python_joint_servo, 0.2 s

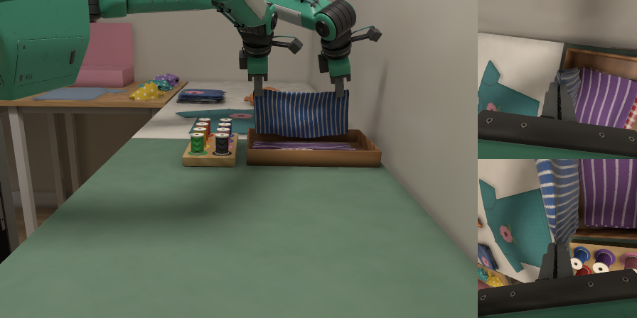R joints 97 -9 -106 75 -69 44 70, 527 298 153, -3 53 -85, 11 -84 -53, 2. L joints 96 31 -107 76 69 -94 -130, 734 326 153, 13 54 -83, 12 -84 -52, 3. Torso joints 598. Base. Camera 664 -848 321, -15 94 -29, 99 16 1
right.servo_j([1.701, -0.164, -1.856, 1.311, -1.211, 0.768, 1.226])
right.gripper.move(0.002)
left.servo_j([1.667, 0.549, -1.867, 1.319, 1.200, -1.649, -2.278])
left.gripper.move(0.003)
torso.move(0.598)
base.move(0.000, 0.000, 0.000)

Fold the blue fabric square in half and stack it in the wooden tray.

right.gripper.move(0.000)
left.gripper.move(0.002)
